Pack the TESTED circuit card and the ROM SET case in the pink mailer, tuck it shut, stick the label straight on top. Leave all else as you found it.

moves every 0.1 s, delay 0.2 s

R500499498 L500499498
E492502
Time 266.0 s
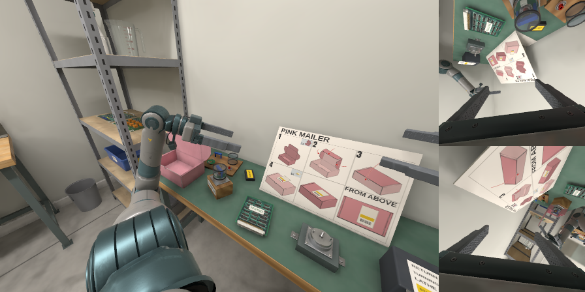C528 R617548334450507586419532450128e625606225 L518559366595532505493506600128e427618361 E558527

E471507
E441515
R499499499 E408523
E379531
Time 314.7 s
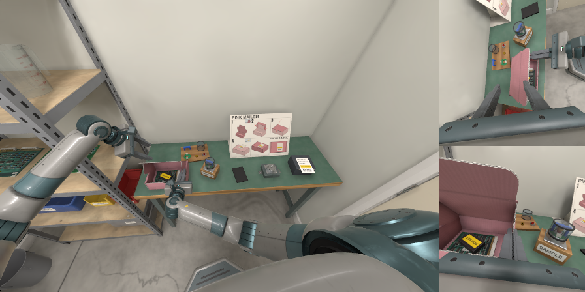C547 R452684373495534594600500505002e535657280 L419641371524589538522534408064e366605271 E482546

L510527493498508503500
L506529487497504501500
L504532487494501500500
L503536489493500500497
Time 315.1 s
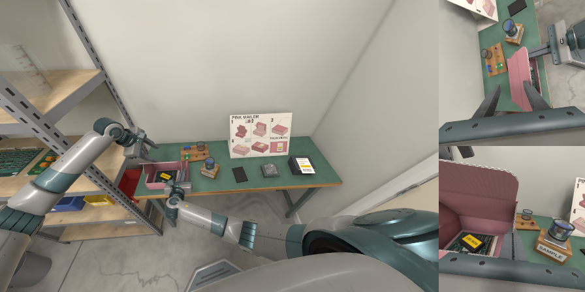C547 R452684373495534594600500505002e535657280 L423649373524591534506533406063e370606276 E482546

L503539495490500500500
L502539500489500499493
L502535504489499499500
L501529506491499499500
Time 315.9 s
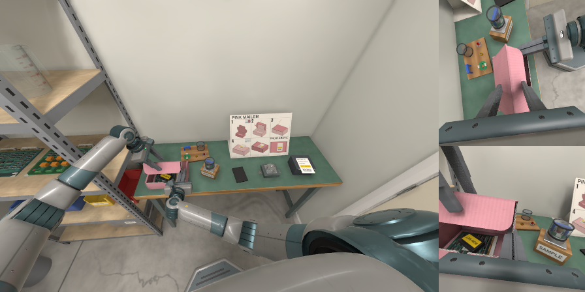C547 R452685373496534594600500505002e535657280 L424668371525596515506514401044e378610281 E482546

L501502500
hold
hold
hold
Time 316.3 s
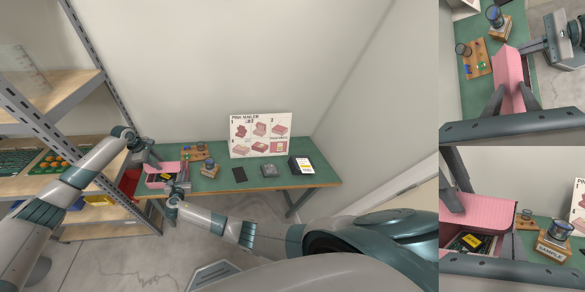C547 R452685374496534594600500504002e534657280 L424668371525596514505514401044e378610282 E482546

R500500499499499501516
hold
hold
hold
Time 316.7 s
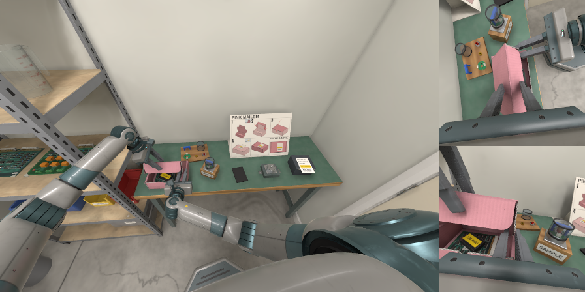C547 R452685373495534594600500505018e534657280 L424669371525596515505514401044e378610282 E482546

R502496491
R503490475
R510486463
R522485461
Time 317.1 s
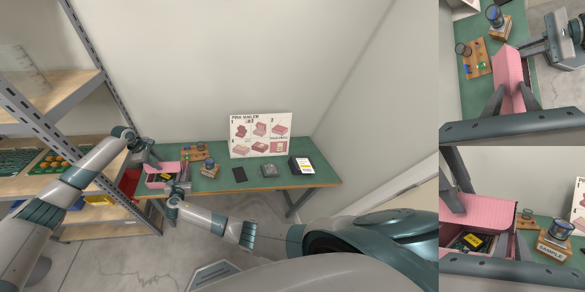C547 R452684372495535594600501505018e535657280 L424669371525596514505514401044e378610282 E482546

R527486470 L501504497505499501500
R524488483e522506491 L501511492512499501500
R517490493e514503499 L501518487519499501500
R512491497 L501522484524500501500
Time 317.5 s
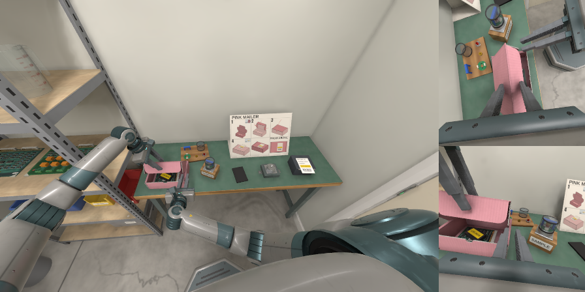C547 R457680361495535594600501506018e541660272 L424669371525595517505516401044e378610281 E482546

R510492499 L502524484523500501500
R508491499 L502525484518500501500
R509491499 L503525485507500501500
R509491499 L503523486494500500500
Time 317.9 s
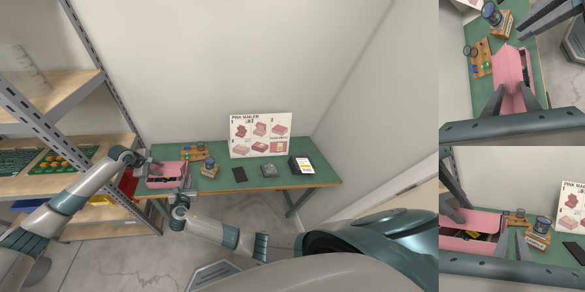C547 R461677360495535594600501505018e545661272 L424676367524589539505539408045e372618266 E482546

R510491500 L503521487483500499509
R510491500 L502519487477499498500
R510491499 L502519489476499498500
R509491498 L502520491479500498500
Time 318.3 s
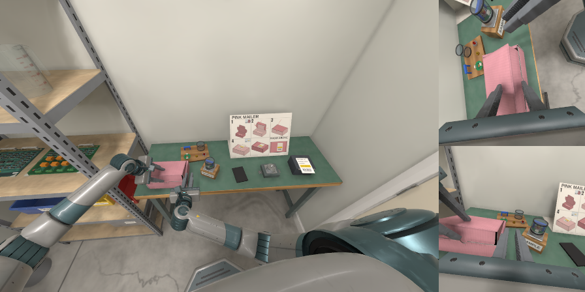C547 R464674360495535594600501505018e547662271 L424683363524591534505534406054e372621262 E482546

R508491498 L502516494484500499500
R508491498 L501510496
R507492498
hold
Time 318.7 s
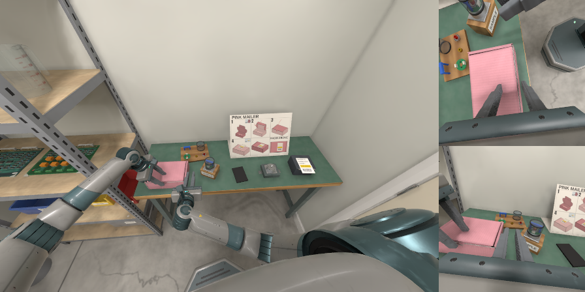C547 R466672359495535594600501505018e549662270 L424689360526596514506513401054e377620270 E482546

R503497499 L501501498
hold
hold
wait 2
R525500499501498495500e524500505 L501485499
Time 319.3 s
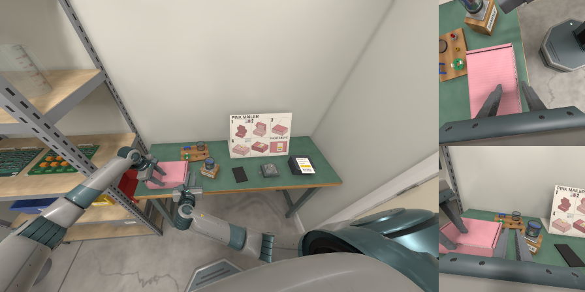C547 R467670359495535594600501505018e551662270 L424690360525596512506511401054e378619272 E482546

R548501499502497489500e547499506 L501470499500499500500
R566501500503495484500e566497506 L501461500501495499500
R572501500504495483504e570494506 L502462500501491498500
R573501500504495482500e572490506 L502469500501487497500
R572502500504495482506e573486505 L501475500501485496500
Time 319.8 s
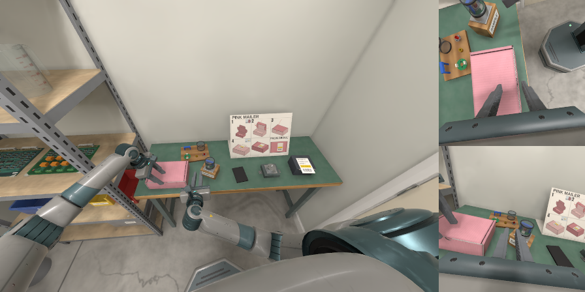C547 R479671359495534594599492508018e562662271 L425683360526596512507511401054e377617272 E482546

R572501501504495482500e573482505 L501478498502483496500
R572501501504495482505e573477504 L501480495502482496500
R572501501504494482500e573472504 L501481492502482496500
R572501500504494482500e572467504 L502482489502482496510
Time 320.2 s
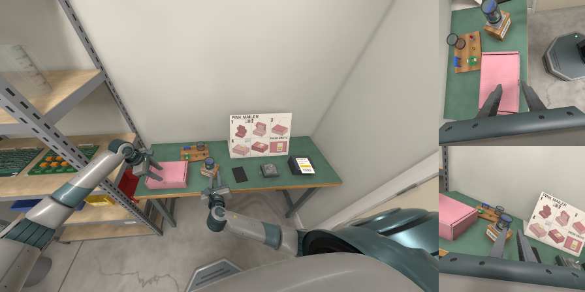C547 R501672359496531595595472514027e586658272 L424675360527595518523511403054e373616270 E482546

R573501500504495482500e570463503 L501484487502483496500
R573502501504495482500e567459503 L501485486502483496521
R572501501504495482500e564456503 L501487485502483495500
R572502501504495482500e561452503 L501489483502482495500
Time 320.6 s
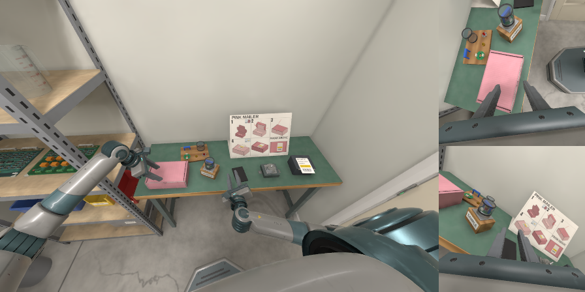C547 R524672359495528596586453518032e609648273 L424669357526593525542512410064e370617265 E482546

R572501501504495482500 L501489483502482495500
R571501500504495482500 L501490482502482496500
R572501500504495482500 L500491482502483496500
R571502500504494482500 L501493481502483496500
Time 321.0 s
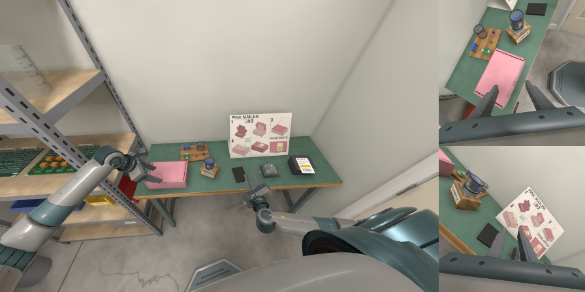C547 R547673359495525597574436521032e630633273 L425665353525591532560512421075e367620258 E482546

R572502500504494482500e539444506 L500494481502483496500
R571501501503494482500 L500494480502482496500
R572501501503495482500 L500495480502482496500
R571501500503495482500 L500496480502483496500
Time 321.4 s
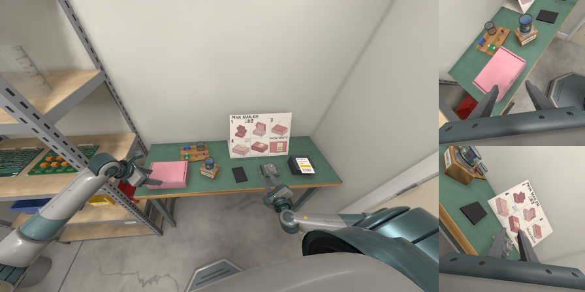C547 R570674359493522597558422522032e644616274 L424663347522589539574510434075e366622251 E482546

R571501500504495482500 L500497480502483496500
R571501500504495482500 L499498480502483496500
R571501500504495482500 L499499480502482495500
R571501501504495482500 L499500480502482495500
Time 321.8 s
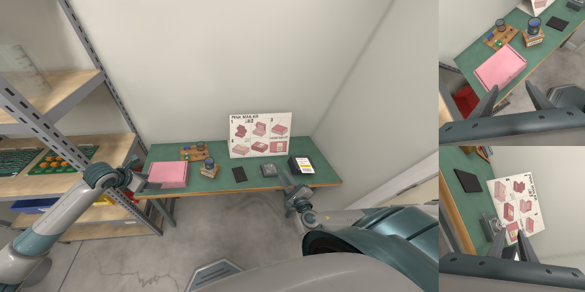C547 R592675360491521597540411523032e653598275 L424661341518588545586508450075e365625244 E482546

R570502500504495481500 L499502480502482496500
R569501500504495481500 L499504481502483496500
R570501500504495481500 L499508485502483496500
R568501500503495483500 L499511490502483496500
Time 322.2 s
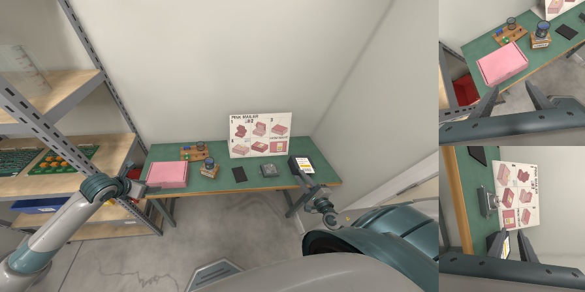C547 R615675360489519598520404521032e657587277 L424661335513586550595504468075e367629237 E482546

R550501500502497488500 L499510495501488497500
R528500499 L499506497
R510499499501500497500
L499500499500499500500
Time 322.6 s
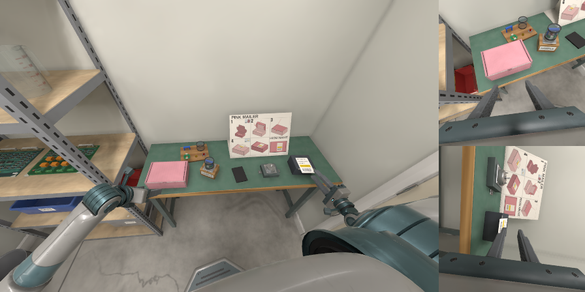C547 R636676360486517598501402518032e658582277 L424664332507584553599500486075e370634232 E482546

hold
hold
hold
hold
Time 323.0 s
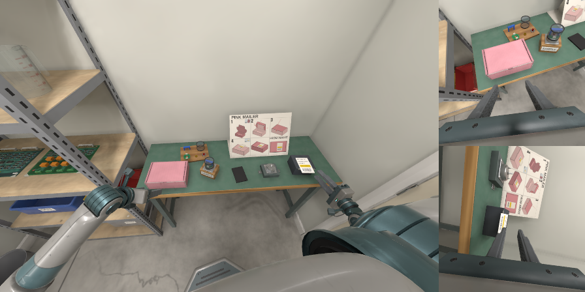C547 R639676360487517598498401517032e658582277 L424665332506584553599500488075e371635231 E482546

hold
L498500499
R499498498
hold
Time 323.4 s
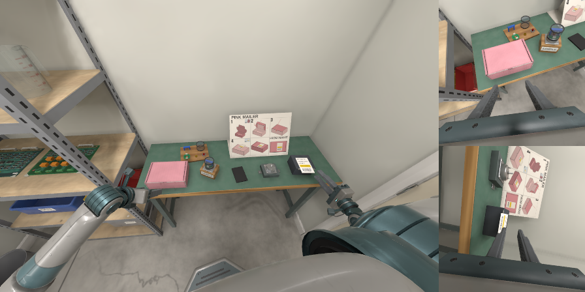C547 R639676360487517598498401517032e658582277 L424665332506584553599500488075e371635231 E482546

hold
hold
R496511505
R494523511500501500500
R492531517 L499499499
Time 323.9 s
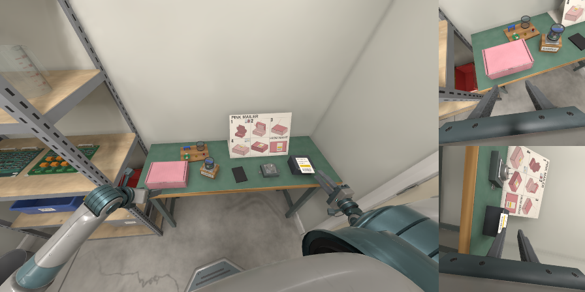C547 R639676360487517598498401517032e658582277 L423665332506584553599500488075e371635231 E482546

R493529520
R494521521
R494513522e491517506
R495506519
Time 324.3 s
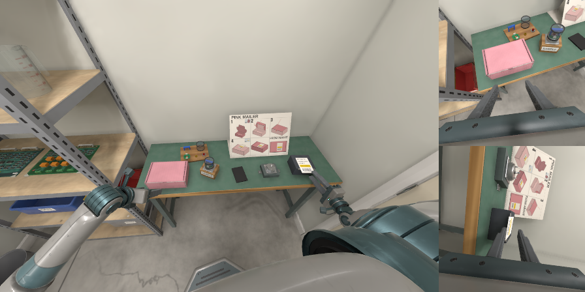C547 R637686365487517598498401517032e656592275 L423665332506584553599500488075e371635231 E482546

R497502516
R498501510
hold
hold
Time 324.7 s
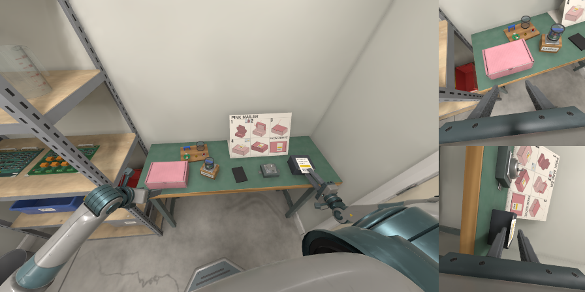C547 R636688372488517598498401517032e653597277 L423665332506584553599500488075e371635231 E482546

hold
R499498499500500500468
hold
hold
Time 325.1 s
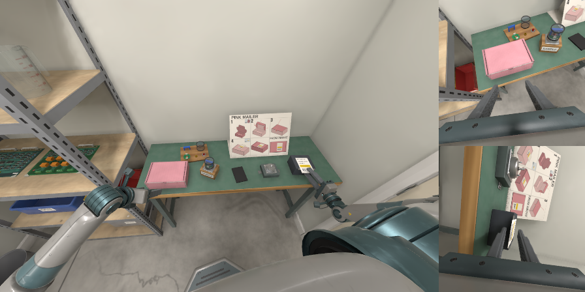C547 R636689373488517598498401517032e653598277 L423665332506584553599500488075e371635231 E482546

hold
R500500498499500499500
hold
hold
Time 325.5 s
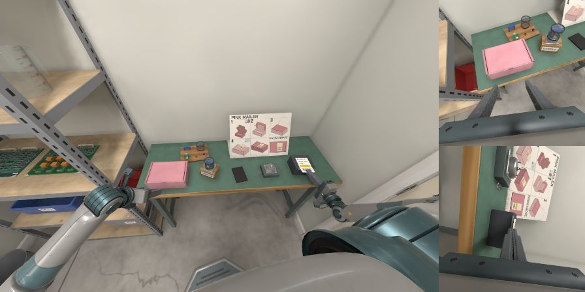C547 R636688373488517598499401517000e653598278 L423665332506584553599500488075e371635231 E482546

hold
R500488496 L499493501
R499476494 L498488504500501500500
R496465493 L497483508
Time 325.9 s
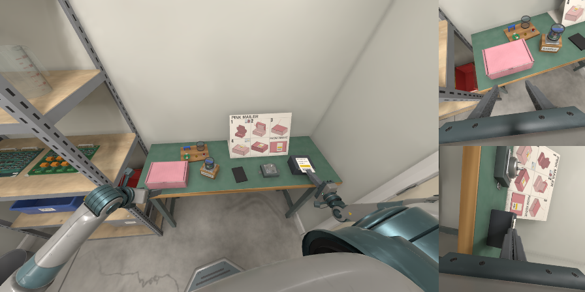C547 R636688373488517598499402517000e653597278 L423665332506584553599500488075e371635231 E482546

R489460493 L496483509
R472461497 L495485510500501500500
R456464500 L495486512
R443470501499499499500 L494488514500501500500
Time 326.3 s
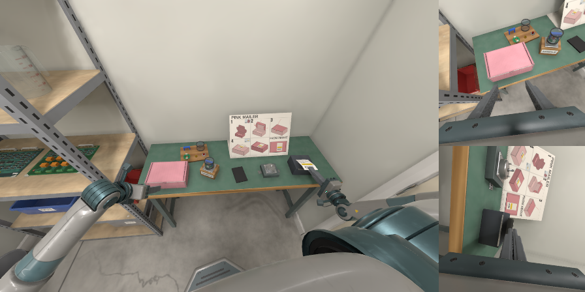C547 R634678371488518598498402518000e656588279 L423661334507584553599500487075e370633234 E482546

R437476501 L493488516500501500487
R434480499 L493490516
R432483498499499500500 L494490516500501500475
R431484498498499500500 L494492516
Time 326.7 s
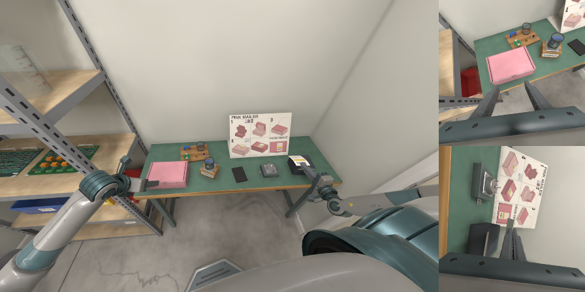C547 R617669372488519597497402519000e657582281 L421657339507585553599500486062e370631239 E482546

R430486497498498500500 L494492516500501500484
R430488496 L493493517500501500500
R430489496499498500500 L493494517
R430489496e482541505 L493494518500501500500
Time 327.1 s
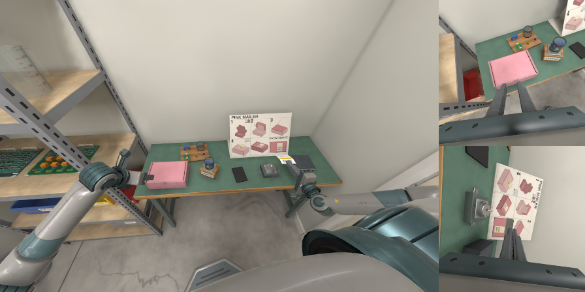C547 R595665372487521597497402521000e656587281 L419655345508585552599500485029e370630244 E482546

R429490496498499500500 L493495517499501500500
R429490496 L493495518
R429491496498498499500 L493496517500501500500
R429492496 L493497518500501500500
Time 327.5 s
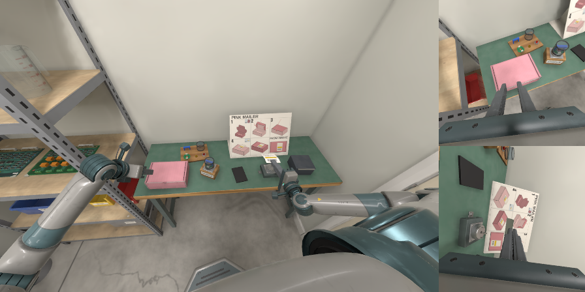C547 R573662371487523596497403523000e651600282 L417653351508585552599500484029e370628249 E482546

R429492495 L493497518
R430493495499499500500e454552513 L494498518500501500500
R430493495498499500500 L493498518500501500500
R430493496 L493499518
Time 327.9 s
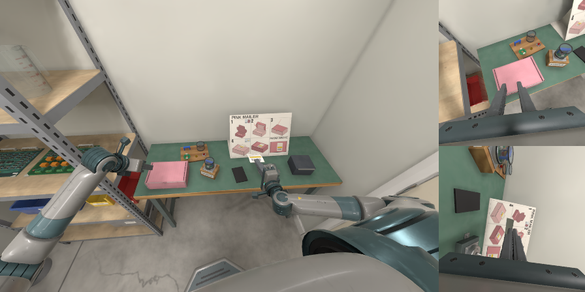C547 R551660371486525596495403524000e640616284 L416652357509585551599500483029e371626253 E482546

R429494495498498500500 L493500518500501500500
R429495495e438543515 L493500518
R430496494498498500500e436538515 L494501517500501500500
R430496495e432535515 L494501517500501500500
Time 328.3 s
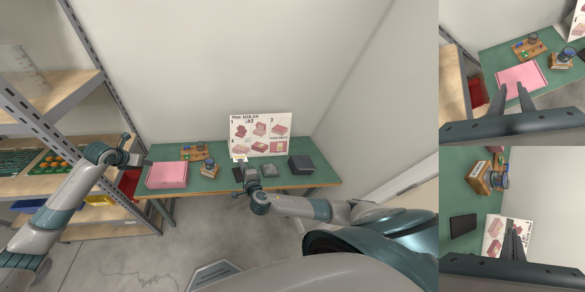C547 R528658370485527595495404526000e624632288 L414652363509586551598500482029e372625257 E482546

R430496495498499499500e430531513 L494502518500502500500
R429497494e429528511 L493503518
R430497494e428523510 L494504517
R430498493499499500500 L494504517
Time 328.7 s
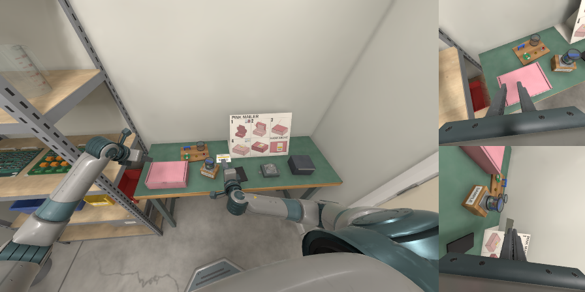C547 R506657369484528595494404528000e603644293 L412653369510586550598500480029e373624261 E482546

R430499494498499500500 L495505517500501501500
R431500494 L495507516
R430501494498499500500e430508505 L495508516
R431502493498499500500e432504504 L495509515500501500500
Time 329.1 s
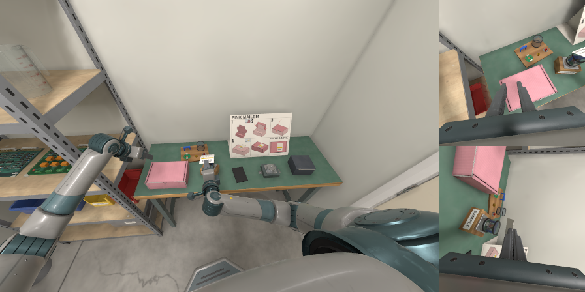C547 R484657368484530594494405529000e581651296 L410655375511586550598500479029e375623264 E482546

R431503493498498500500 L495510514
R431505492 L496512513500501500500
R432507492498498500500 L497514511
R434510492 L498515509500501500500
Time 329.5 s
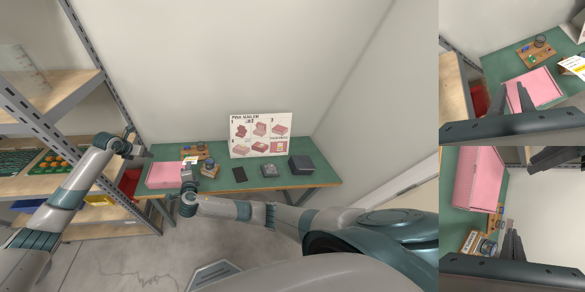C547 R461658366483532593493405531000e558654297 L408658380511586549598500478029e377622267 E482546

R437514491498499500500e440491495 L499516507
R439522490498499500500 L499517506500501500500
R444528489 L499517505500501501500
R461524491 L500512503
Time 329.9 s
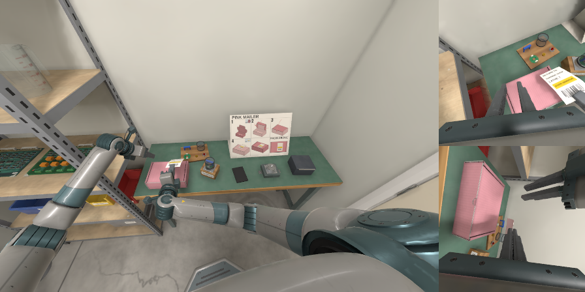C547 R440662364483533593493406532000e538652295 L407664383512586549597499477029e379623269 E482546

R479514494499499500500
hold
hold
L502499500500500500500
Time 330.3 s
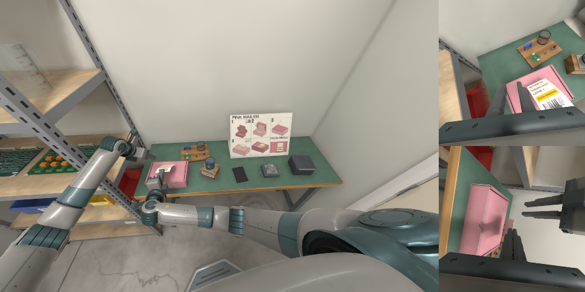C547 R428669362482534592492406533000e525650292 L407668384512586549597500476029e381624270 E482546

hold
hold
hold
hold
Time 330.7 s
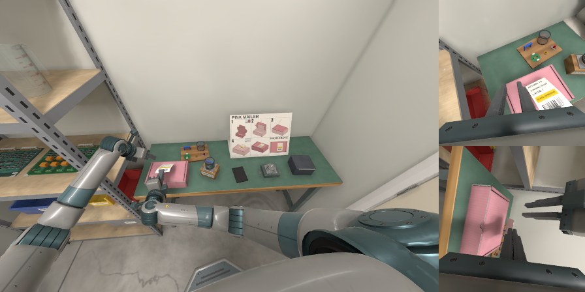C547 R427669362482535592492406534000e524650292 L407668385512586549597500476029e380624270 E482546

R503498500 L502498499
hold
L502498499
hold
hold
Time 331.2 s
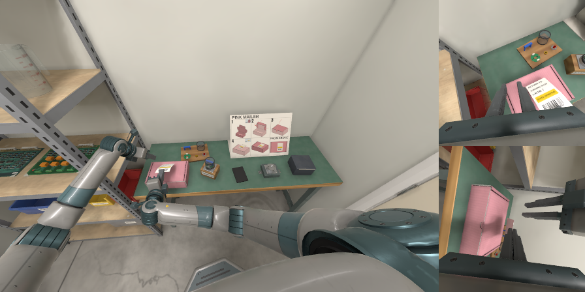C547 R427669362482535592492406534000e525650292 L407668385512586549597500476029e380624270 E482546

R500511502500501500500 L520509503500501500500
R499523505500502501500 L536519507500502500500
R499530506 L546527508
R500530505 L542527506500502500500
R500528503500501500500 L536525504
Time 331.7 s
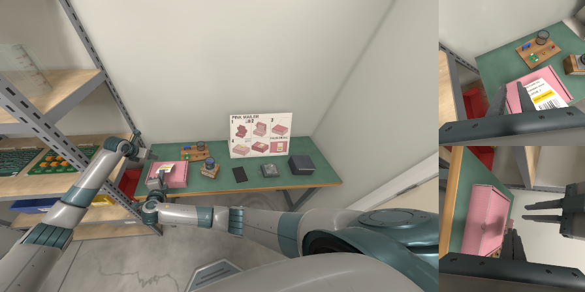C547 R427672363482535592493406534000e524650291 L412670386513586549597500476029e383625271 E482546

R501525500 L529525501
R501517499 L520524500
R501509499 L511523499
L505522499
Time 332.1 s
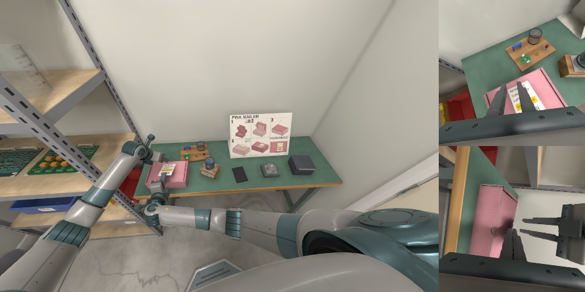C547 R427682364484534593494406534000e521650289 L423679387513586548597500474029e390629273 E482546

L502520499
L502514499
R501499499500500501514
hold
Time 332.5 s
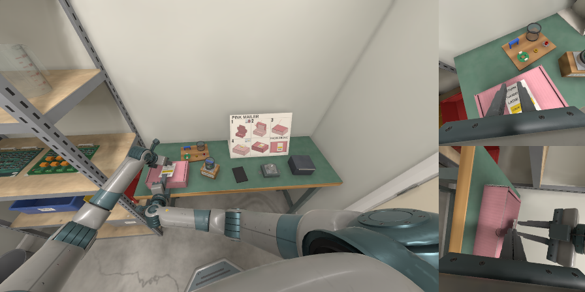C547 R427684364484534592493406534000e521650289 L426687387513586548597500474029e394632273 E482546

L501502500
hold
R502499498
R503496492
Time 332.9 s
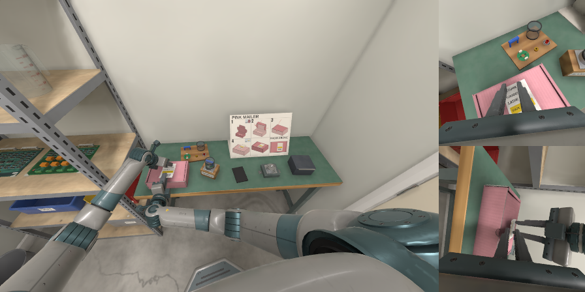C547 R427684365484534592494406534015e521650289 L426688387513586549597500474029e394633273 E482546

R504494484e504502498
R504493474e505502499
R504494469e505501500
R506503469e506503497
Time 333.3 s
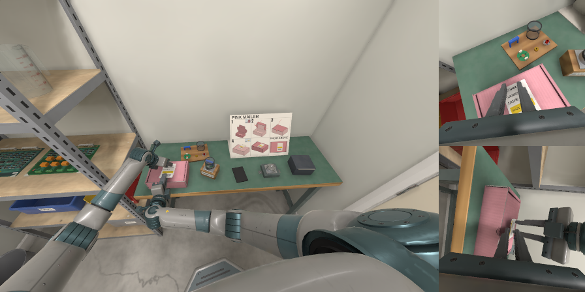C547 R427684363484534592494406534015e522650289 L426688387513586549597500474029e394633273 E482546

R510512473
R515524483
R519530494e513509489
R516528506e510506494
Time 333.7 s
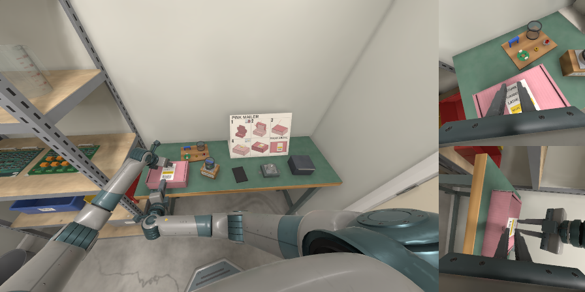C547 R428684353483534592494406534015e524652288 L426688388513586549597500474029e394633273 E482546

R510520512
R505511512 L501502500499500500500
hold
hold
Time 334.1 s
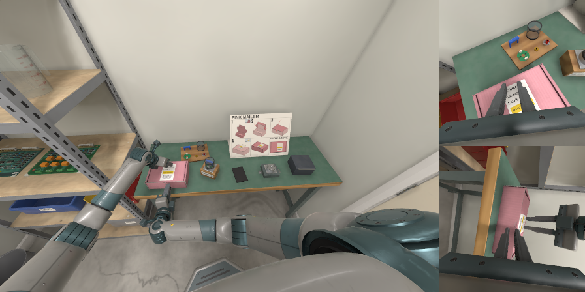C547 R433693353484534593494406534015e527654285 L426688388513586549597500474029e394633273 E482546

L501502500500500500500
hold
hold
L502502489
L502502479
